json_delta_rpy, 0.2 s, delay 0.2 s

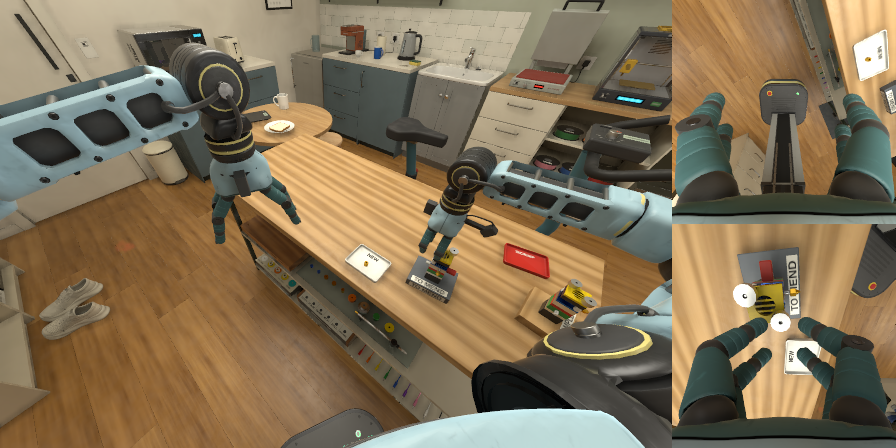R 380 -387 156, 0 0 -100, -51 86 0, 29, tips 18 -23 131, 19 22 131, -19 22 131, -19 -22 131. L 457 -2 312, 0 0 -100, 0 -100 0, 112, tips 19 66 131, 19 -66 131, -19 -66 131, -19 66 131. Base. Camera 129 -31 606, 66 -25 -71, -35 -94 0

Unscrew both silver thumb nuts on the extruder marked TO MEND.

{"right": {"position": {"x": 3.4, "y": -1.0, "z": -5.6}, "rotation": {"roll": -0.6, "pitch": -0.2, "yaw": 0.0}, "grip": 0.27, "thumb": {"thumb_x": 0.0, "thumb_y": 1.3, "thumb_z": -0.1}, "middle": {"middle_x": 0.0, "middle_y": -1.6, "middle_z": -0.1}}}
